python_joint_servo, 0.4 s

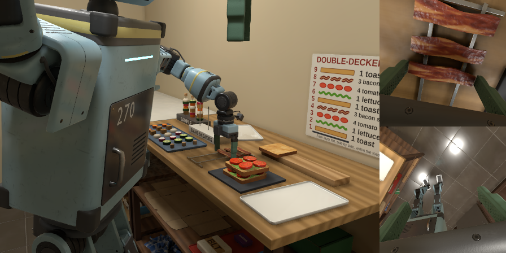R joints -11 142 48 102 -41 92 -135, 360 -240 467, 0 0 -100, 0 -100 0, 110. L joints 97 99 -118 116 76 -62 61, 248 518 23, 0 0 -100, 65 -76 0, 110. Torso joints 509. Base. Camera 403 -729 457, -23 94 -25, 97 23 0
right.servo_j([-0.195, 2.470, 0.841, 1.787, -0.712, 1.605, -2.362])
right.gripper.move(0.110)
left.servo_j([1.685, 1.729, -2.053, 2.025, 1.326, -1.089, 1.061])
left.gripper.move(0.110)
torso.move(0.509)
base.move(0.000, 0.000, 0.000)

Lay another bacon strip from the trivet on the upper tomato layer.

left.servo_j([1.682, 1.727, -2.056, 2.024, 1.324, -1.083, 1.063])
left.gripper.move(0.100)
